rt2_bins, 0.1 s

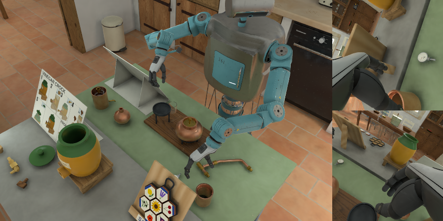R 522 -152 280, 0 27 -96, 100 1 1, 28, tips 15 25 124, 22 69 125, 4 68 125. L 707 276 149, 11 25 -96, -91 42 0, 96, tips 15 12 123, 21 -106 124, 4 -106 125. Base. Camera 1290 645 1184, -51 -50 -71, -70 71 0

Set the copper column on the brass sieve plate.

0 128 128 128 128 128 128 180 128 128 128 128 128 128 128 128 128 131 133 125 134 125 123 0 128 128 128 128 128 128 128 128 128 128 128 128
